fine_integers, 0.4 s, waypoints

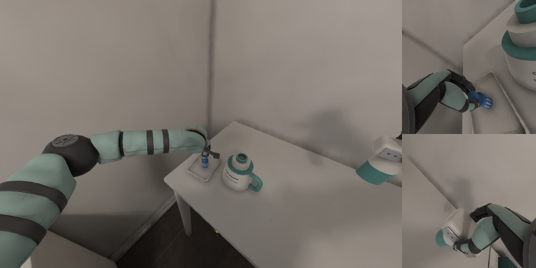R 416 -469 300, 0 0 -100, 76 -65 0, 51, tips 13 8 104, 18 71 105, 3 71 105. L 607 -20 73, 0 0 -100, -96 29 0, 18, tips 13 -24 105, 20 -55 106, 6 -55 105. Base. Head 0 26. Camera 200 -2 522, 78 0 -62, 0 -100 0
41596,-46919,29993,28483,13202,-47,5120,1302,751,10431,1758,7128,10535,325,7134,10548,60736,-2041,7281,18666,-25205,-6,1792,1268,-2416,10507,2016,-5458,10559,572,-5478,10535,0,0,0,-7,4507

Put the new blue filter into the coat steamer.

41611,-46892,30040,28481,13201,-44,3629,1749,5359,8722,1766,4095,9828,284,5433,10217,60743,-2044,7369,18665,-25202,2,62,1347,-3611,10159,1939,-4965,10383,482,-5053,10393,4,19,4,-4,4508
